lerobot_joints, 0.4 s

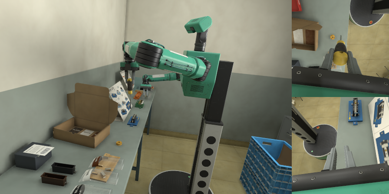R joints 8 67 -20 94 -66 84 -97, 443 -407 163, -15 73 -67, 98 20 -1, 19. L joints 104 51 -93 118 -75 95 -29, 476 215 406, -8 2 -100, -99 13 8, 31. Torso joints 791. Base. Camera 243 1293 623, 11 -96 -27, -99 -14 9
{"right_j1.pos": 7.9, "right_j2.pos": 66.6, "right_j3.pos": -20.2, "right_j4.pos": 94.0, "right_j5.pos": -65.8, "right_j6.pos": 84.0, "right_j7.pos": -96.5, "right_grip.pos": 17, "left_j1.pos": 104.1, "left_j2.pos": 50.6, "left_j3.pos": -93.3, "left_j4.pos": 118.4, "left_j5.pos": -74.7, "left_j6.pos": 95.2, "left_j7.pos": -29.4, "left_grip.pos": 28, "t1.pos": 790.7, "forward.pos": 0.0, "left.pos": 0.0, "turn_left.pos": 0.0}

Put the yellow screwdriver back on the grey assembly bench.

{"right_j1.pos": 7.9, "right_j2.pos": 66.5, "right_j3.pos": -20.2, "right_j4.pos": 94.0, "right_j5.pos": -65.8, "right_j6.pos": 84.0, "right_j7.pos": -96.5, "right_grip.pos": 17, "left_j1.pos": 104.0, "left_j2.pos": 58.1, "left_j3.pos": -97.2, "left_j4.pos": 109.4, "left_j5.pos": -76.5, "left_j6.pos": 98.3, "left_j7.pos": -15.9, "left_grip.pos": 19, "t1.pos": 790.7, "forward.pos": 0.0, "left.pos": 0.0, "turn_left.pos": 0.0}
